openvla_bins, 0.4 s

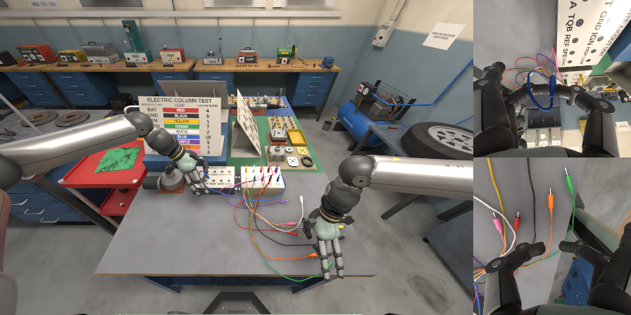R 255 292 538, -9 84 53, 20 54 -82, 19, tips 0 -19 128, 23 102 129, 0 17 130, -23 103 129. L -126 76 659, 54 58 61, 10 -77 64, 6, tips 0 13 128, 23 -77 145, 0 -11 131, -23 -78 145. Base. Head 0 44. Camera 688, 0 -72 -70

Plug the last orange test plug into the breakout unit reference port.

155 167 153 147 143 117 37 128 128 128 128 128 128 128 128 128 128 128 128 99 110 148 106 74 121 0 128 127 127 128 128 128 128 129 128 128 128 128 128 128 128 128 128
